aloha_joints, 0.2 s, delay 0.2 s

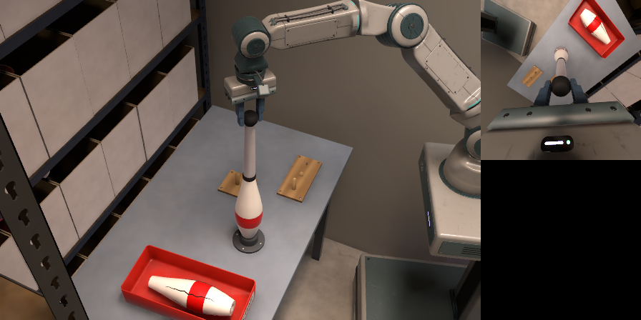R joints 12 42 45 59 -28 89 -96, 655 105 498, 0 0 -100, 86 52 0, 37. Torso joints 561. Base. Camera 531 1065 1325, 11 -70 -71, -99 -15 -1
[0.207, 0.727, 0.782, 1.037, -0.488, 1.547, -1.669, 0.34, 0.561, 0.000, 0.000, 0.000]

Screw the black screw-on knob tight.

[0.126, 0.687, 0.597, 1.042, -0.368, 1.510, -0.829, 0.25, 0.559, 0.000, 0.000, 0.000]
